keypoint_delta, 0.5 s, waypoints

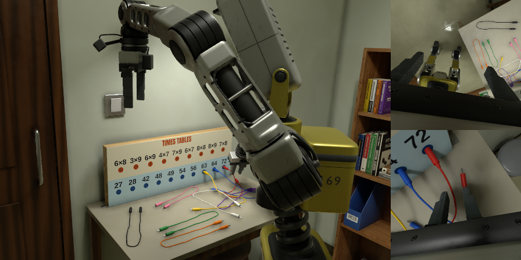R 217 598 1542, -11 88 46, 97 0 23, 26. L -151 145 864, 0 100 0, 9 0 100, 110. Base. Camera 668, 1 25 97, 100 -3 0

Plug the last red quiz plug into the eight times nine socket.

R515514508502500500502500500 L500501500 B500500500
